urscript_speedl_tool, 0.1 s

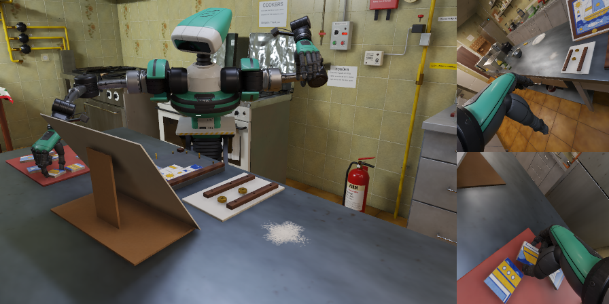R -597 444 1072, 0 100 -1, -35 -1 -94, 31, tips 15 13 124, 15 74 125, 7 43 73, -10 40 65, -22 39 59. L 264 161 1256, 1 99 -16, -3 16 99, 96, tips 15 12 123, 21 -106 124, 4 -106 125, -13 -107 122, -28 -104 102. Base. Camera 468, 0 34 94, 100 1 0

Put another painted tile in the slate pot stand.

speedl(in_tool([0.000, 0.002, -0.089, 0.00, 0.00, 0.00]), a=5) # right
rq_move(216) # right
set_thumb([0.000, 0.000, 0.000]) # right
set_index([0.000, 0.000, 0.000]) # right
set_middle([0.000, 0.001, -0.011]) # right
set_ring([0.000, 0.000, -0.010]) # right
set_little([0.000, 0.000, 0.000]) # right
speedl(in_tool([0.000, 0.000, 0.000, 0.00, 0.00, 0.00]), a=5) # left
rq_move(0) # left
set_thumb([0.000, 0.000, 0.000]) # left
set_index([0.000, 0.000, 0.000]) # left
set_middle([0.000, 0.000, 0.000]) # left
set_ring([0.000, 0.000, 0.000]) # left
set_little([0.000, 0.000, 0.000]) # left
set_base([0.000, 0.000, 0.00])
